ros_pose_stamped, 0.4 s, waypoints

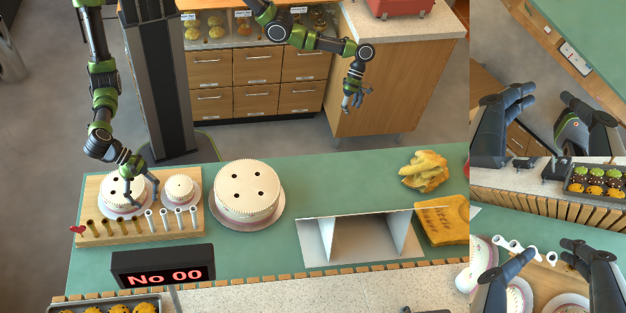R 708 -238 1017, 71 8 -70, 11 -99 0, 37, tips 0 -28 146, 12 27 146, -12 27 146. L 511 668 929, 14 11 -98, 40 -91 -4, 38, tips 0 28 146, 12 -27 147, -12 -27 147. Base. Camera 1521 -235 2169, -59 22 -78, 36 93 -1
right_pose: {position: {x: 0.7081, y: -0.2377, z: 1.0170}, orientation: {x: -0.920, y: -0.052, z: -0.387, w: 0.022}}
right_gripper: {position: 0.0373}
right_thumb: {thumb_x: 0.0000, thumb_y: -0.0278, thumb_z: 0.1456}
right_index: {index_x: 0.0115, index_y: 0.0266, index_z: 0.1463}
right_middle: {middle_x: -0.0115, middle_y: 0.0265, middle_z: 0.1463}
left_pose: {position: {x: 0.5115, y: 0.6681, z: 0.9286}, orientation: {x: -0.975, y: -0.203, z: -0.081, w: 0.038}}
left_gripper: {position: 0.0378}
left_thumb: {thumb_x: 0.0000, thumb_y: 0.0280, thumb_z: 0.1457}
left_index: {index_x: 0.0115, index_y: -0.0269, index_z: 0.1466}
left_middle: {middle_x: -0.0115, middle_y: -0.0269, middle_z: 0.1466}
base: {forward: 0.0000, left: 0.0000, turn_left: 0.000}

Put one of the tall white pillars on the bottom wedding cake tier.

right_pose: {position: {x: 0.7099, y: -0.2431, z: 0.9503}, orientation: {x: -0.920, y: -0.054, z: -0.387, w: 0.018}}
right_gripper: {position: 0.0380}
right_thumb: {thumb_x: 0.0000, thumb_y: -0.0283, thumb_z: 0.1457}
right_index: {index_x: 0.0115, index_y: 0.0271, index_z: 0.1464}
right_middle: {middle_x: -0.0115, middle_y: 0.0270, middle_z: 0.1464}
left_pose: {position: {x: 0.5114, y: 0.6680, z: 0.9287}, orientation: {x: -0.975, y: -0.203, z: -0.082, w: 0.038}}
left_gripper: {position: 0.0387}
left_thumb: {thumb_x: 0.0000, thumb_y: 0.0285, thumb_z: 0.1458}
left_index: {index_x: 0.0115, index_y: -0.0275, index_z: 0.1468}
left_middle: {middle_x: -0.0115, middle_y: -0.0275, middle_z: 0.1468}
